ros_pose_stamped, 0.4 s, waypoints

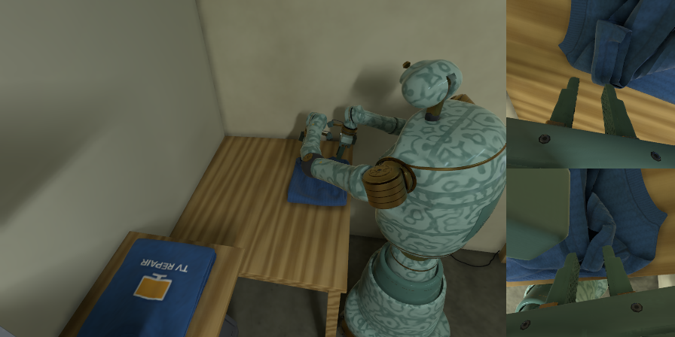R 456 -117 94, 12 28 -95, 56 -81 -17, 29. L 605 -39 93, 36 2 -93, -49 86 -17, 28. Base. Camera -199 882 1042, 61 -46 -64, -67 -73 -12
right_pose: {position: {x: 0.4556, y: -0.1167, z: 0.0939}, orientation: {x: -0.947, y: -0.282, z: -0.099, w: 0.117}}
right_gripper: {position: 0.0288}
left_pose: {position: {x: 0.6046, y: -0.0387, z: 0.0929}, orientation: {x: -0.264, y: 0.947, z: -0.038, w: 0.178}}
left_gripper: {position: 0.0279}
base: {forward: 0.0000, left: 0.0000, turn_left: 0.000}

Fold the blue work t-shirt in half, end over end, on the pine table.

right_pose: {position: {x: 0.4471, y: -0.0957, z: 0.1085}, orientation: {x: -0.949, y: -0.281, z: -0.110, w: 0.096}}
right_gripper: {position: 0.0194}
left_pose: {position: {x: 0.5875, y: -0.0208, z: 0.1074}, orientation: {x: -0.260, y: 0.948, z: -0.052, w: 0.175}}
left_gripper: {position: 0.0184}
base: {forward: 0.0001, left: -0.0002, turn_left: 0.000}
